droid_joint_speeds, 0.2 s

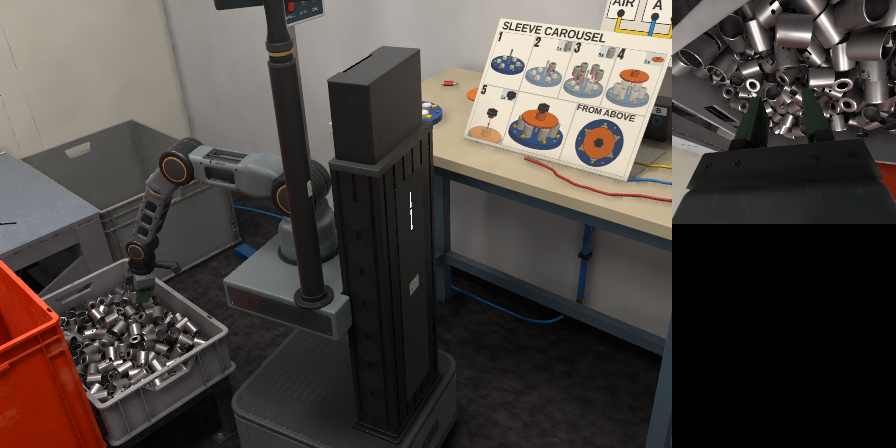R joints -10 75 75 -4 11 133, 627 100 428, 33 5 -94, -83 50 -26, 41. Torso joints 266. Base. Camera -794 1132 1543, 49 -72 -50, -85 -51 -9

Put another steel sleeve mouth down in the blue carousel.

[-0.04, 0.40, -0.45, -0.11, 0.01, 0.10, 0.57, 0.000, 0.000, 0.000, 0.00]
